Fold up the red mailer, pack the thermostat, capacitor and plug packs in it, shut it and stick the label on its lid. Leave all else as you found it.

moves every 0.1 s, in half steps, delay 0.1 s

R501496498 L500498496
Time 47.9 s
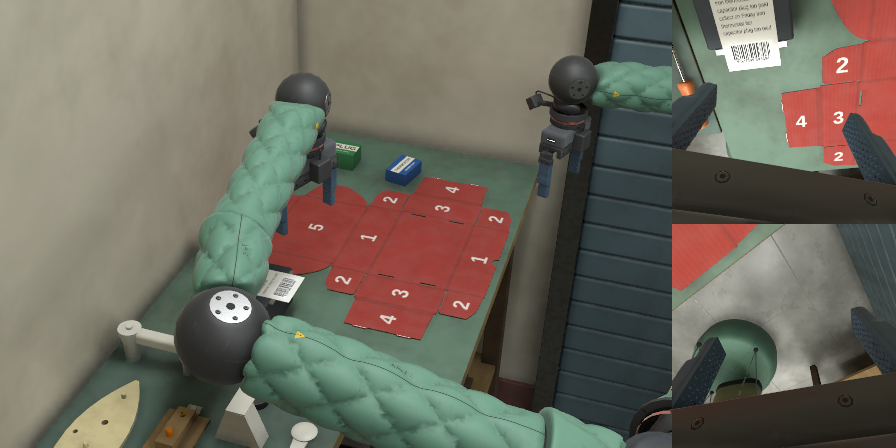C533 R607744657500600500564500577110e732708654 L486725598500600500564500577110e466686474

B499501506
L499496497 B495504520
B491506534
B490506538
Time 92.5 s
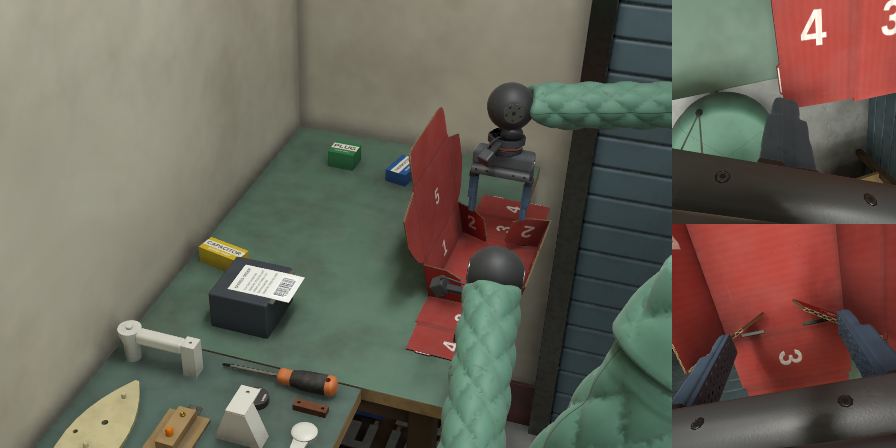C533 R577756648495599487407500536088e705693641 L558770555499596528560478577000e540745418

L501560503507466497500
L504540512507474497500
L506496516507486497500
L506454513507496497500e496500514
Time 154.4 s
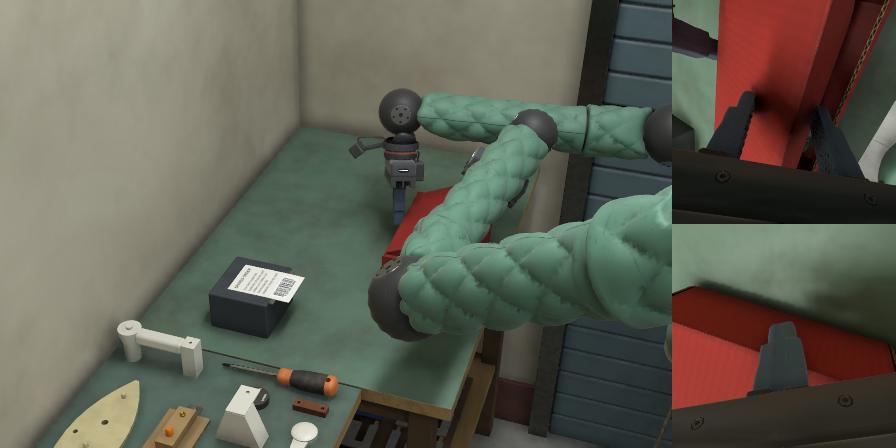C533 R529761647498595468494532595000e654707638 L559749635450585519579553470046e526704513

L518508491489500469500
L518506491487500465503e513512499
L517512489487500465500
L518516491487500465500
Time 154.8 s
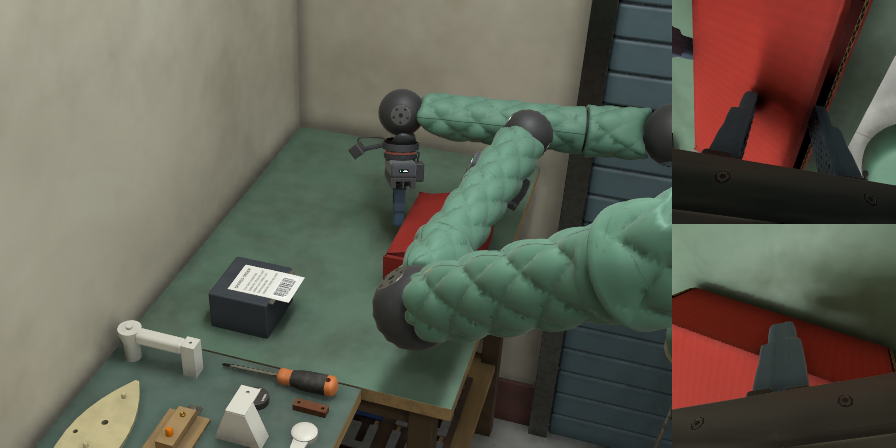C533 R529761647498595468494532595000e654707638 L562751633465593513587538468046e527706512

L518524491488500468500
L517528492488500471500
R501496498 L512522493493500478500
hold
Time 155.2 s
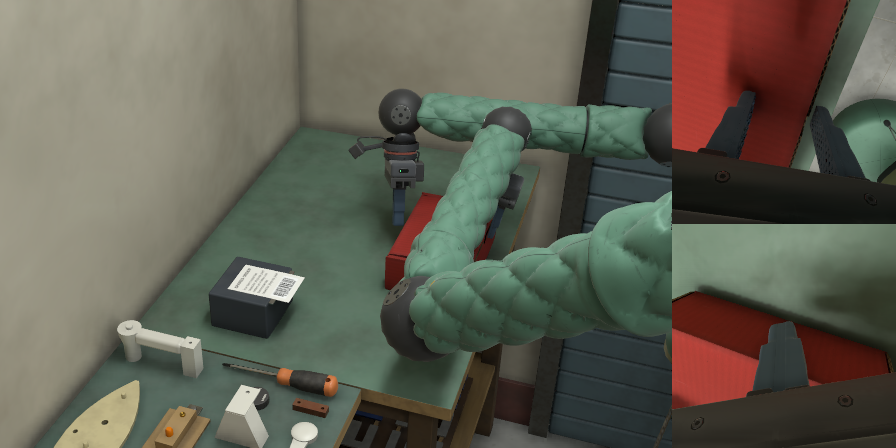C533 R529761647498595468494532595000e654707638 L565757632489599504593512465049e531711510

L502500497499500497500
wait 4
R499496497
hold
R499496497
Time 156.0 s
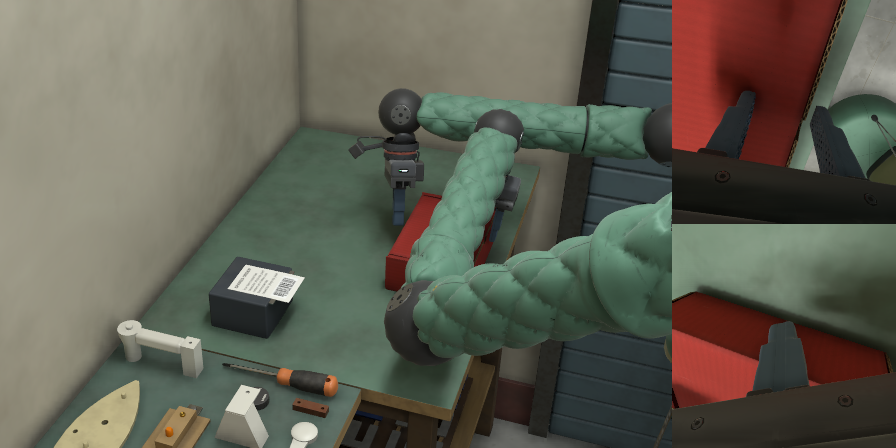C533 R529761647498595468494532595000e654707638 L566757632491600503593510465049e531711510

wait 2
L505468482502500504500
L502440465503500509495
L475442447507500522500
R499488497 L447464436511500531492
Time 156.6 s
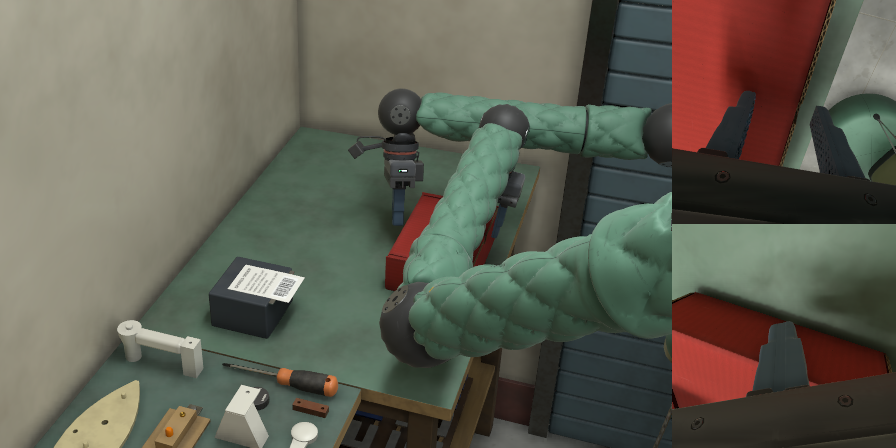C533 R529761647498595468494532595000e654707638 L566752629488599505593513466049e529711508

R490454501 L428478431513500535500
R486416500501502498500 L427480430513500535497e432478447
R513408484507508497500 L428478431512500537500
R548422465512516496500 L430476432512500537496
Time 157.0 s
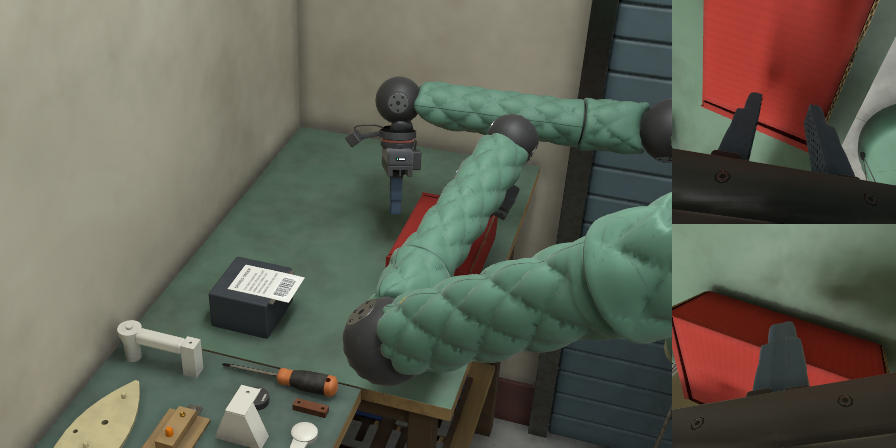C533 R527752647498595468495532595000e653704640 L553746615465593513587538468038e515709496

R571432451515520496500 L431478430513500538500
R572438449515520496500 L428478431514498536497
R547464466508514496500 L427484437513498535500
R517488485 L422490443512500537500e451468451
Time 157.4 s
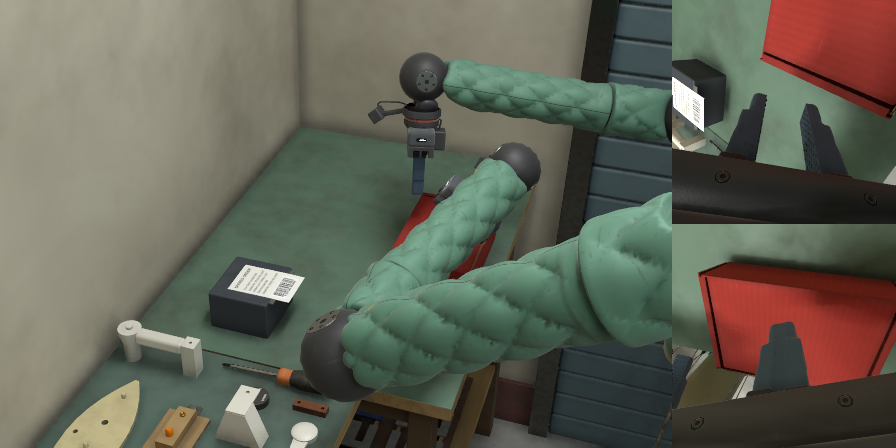C533 R539737639497598478508522597000e665701643 L538742601442578522574562473031e502704484

L418498453512500537500e455466456
L417502459513500535500e461472457
L417508466513500535500e468478462
L416512471513500535500e475482469
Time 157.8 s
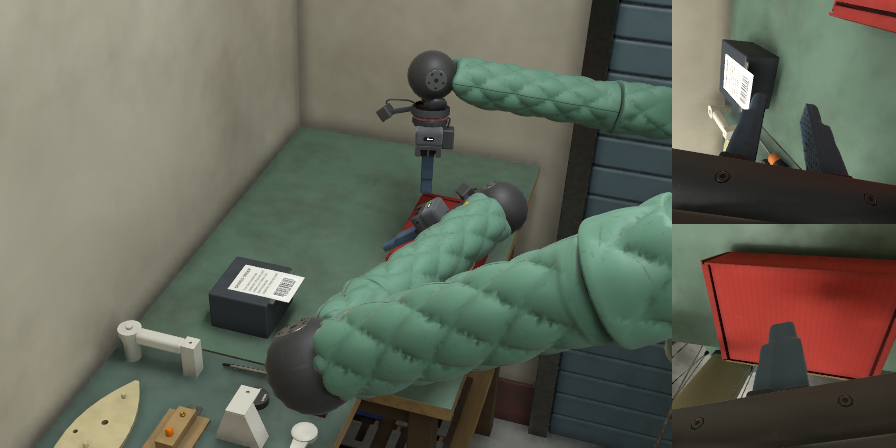C533 R541736637498598479511521597000e667701643 L521741591424558528555581480031e492697472

L413518476513498538500e480484472
L411522479514500536500e486488478
L411524482513500535500e489490483
L415524484511500534500e493494488
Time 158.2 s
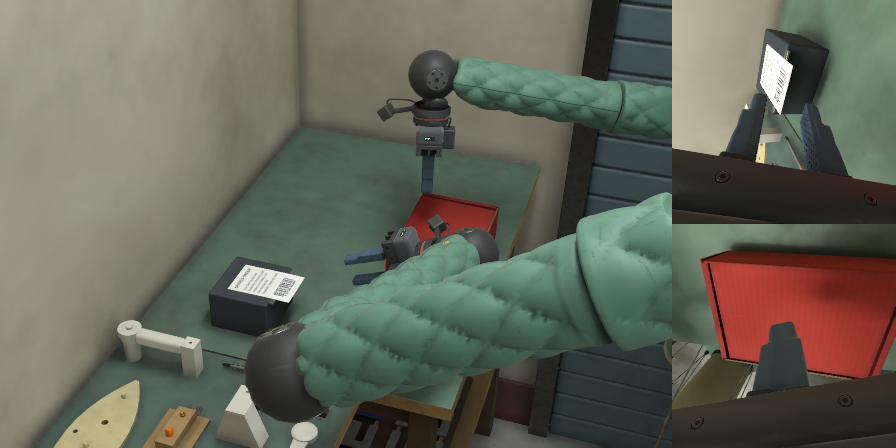C533 R541736637498598479511521597000e667701643 L500746586410531532529595489031e486693464

L449512490507500522500
L480502494
hold
hold
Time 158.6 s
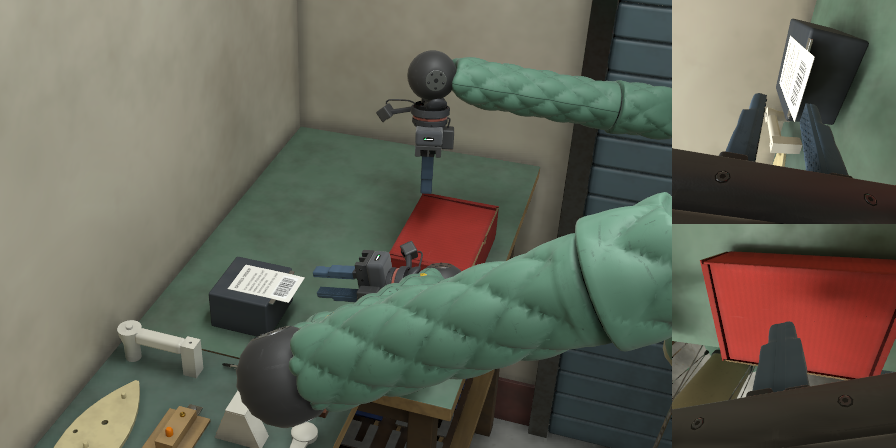C533 R541736638498598479511521597000e667701643 L491749585407517533516598494031e486693463

L502498497
hold
R499496497 Le508514498
Le518536483
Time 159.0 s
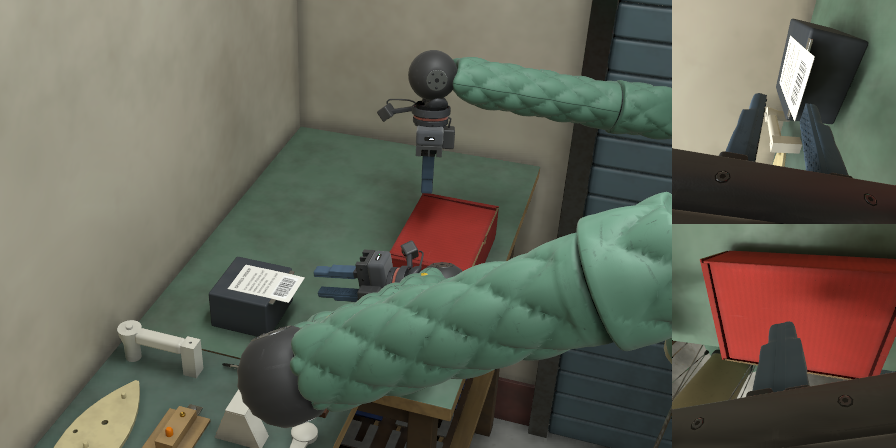C533 R541736637498598479511521597000e667701643 L491749585407518533516598493031e486693462

Le528554473
Le534560470
L501496498502500501500e538558472
Le538556475
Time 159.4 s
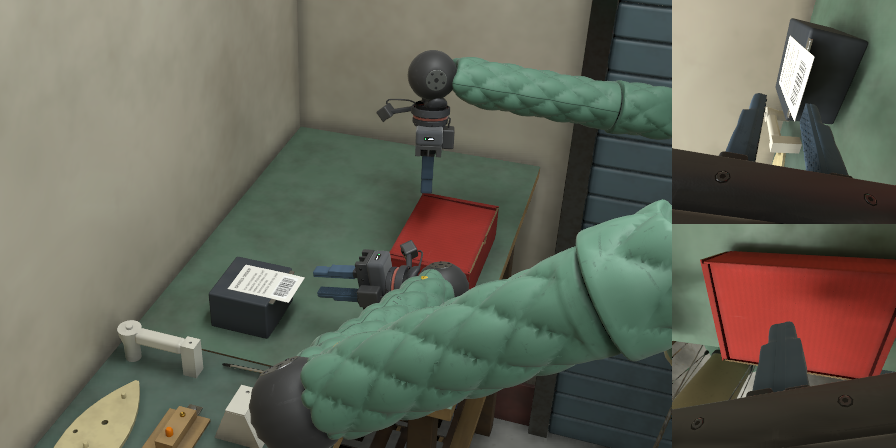C533 R541736637498598479511521597000e667701643 L491749585407518533517598493031e490702457

Le541558474
Le543556476
Le543552478
Le547552481
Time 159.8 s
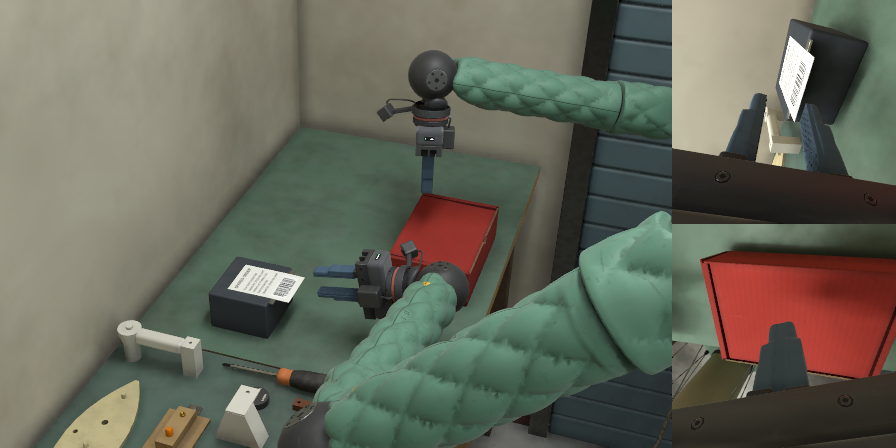C533 R541736638498598479511521597000e667701643 L491749585407518533517598494031e498713451

Le550552483
Le552550484
Le540538491
hold
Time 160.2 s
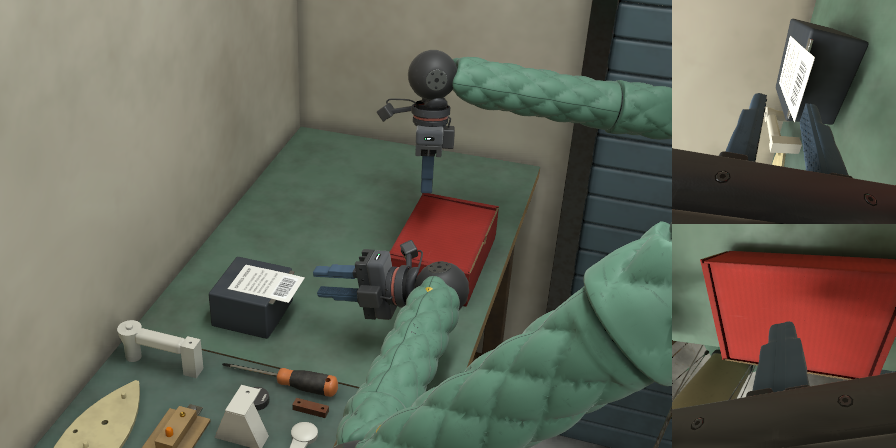C533 R541736637498598479511521597000e667701643 L491749585407518533517598494031e508724446

hold
hold
hold
hold
L478518504
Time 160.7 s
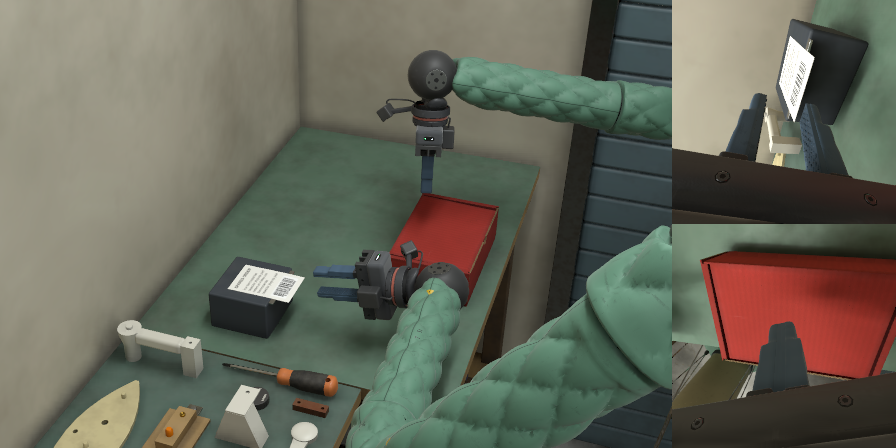C533 R541736638498598479511521597000e667701643 L491749585407517533516598494031e511727445

L455538513
L452532514
L463514512
L467502509
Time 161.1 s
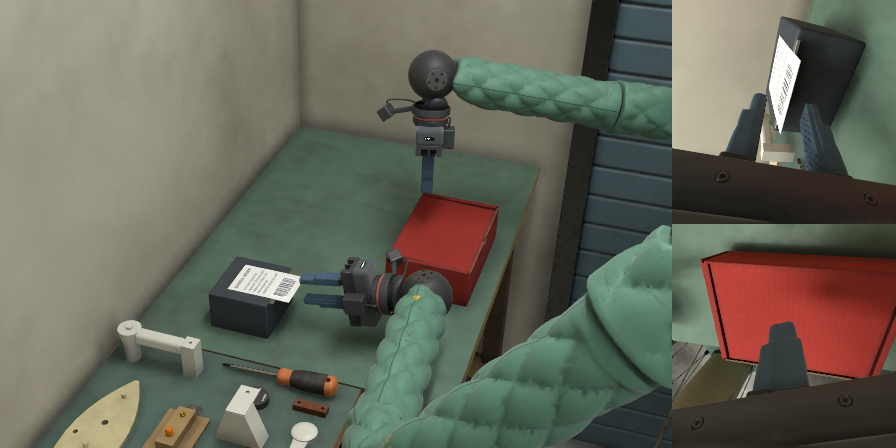C533 R541736638498598479511521597000e667701643 L483755588407517533516599494031e511726447

L471498507
L481496504
hold
L499496497
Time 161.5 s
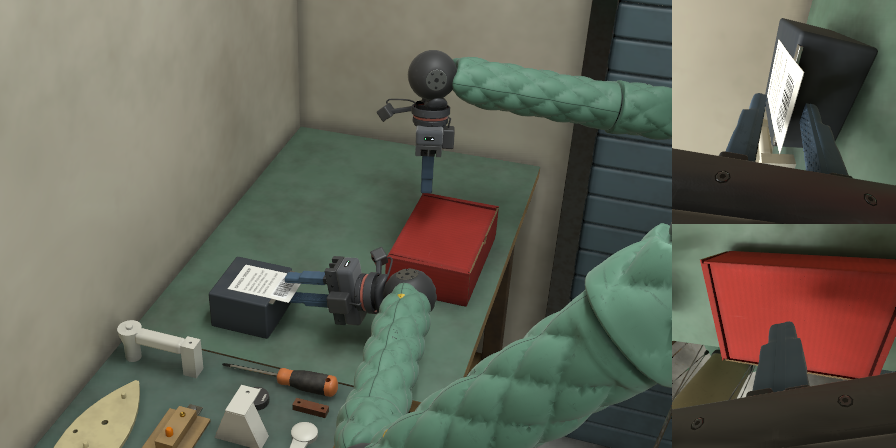C533 R541736638498598479511521597000e667701643 L478755589407517533516599494031e510725448

L502496497500500500469
hold
hold
hold
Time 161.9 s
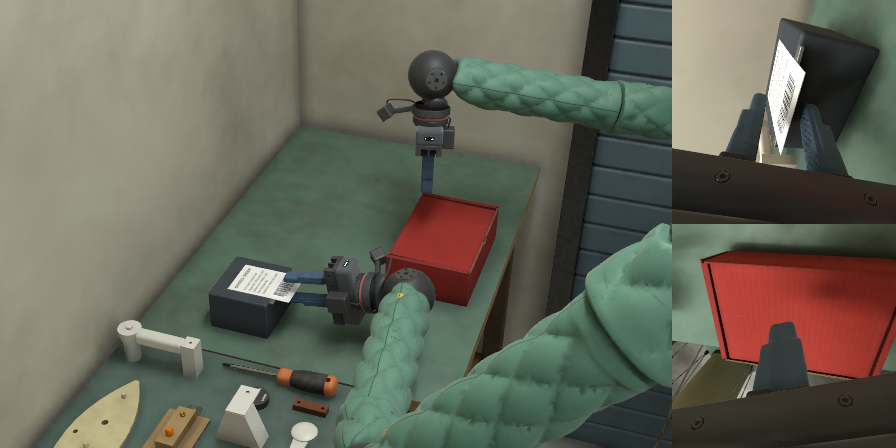C533 R541736638498598479511521597000e667701643 L478755589407517533516598494012e510725448

hold
hold
L502496497
L511480495e496492507
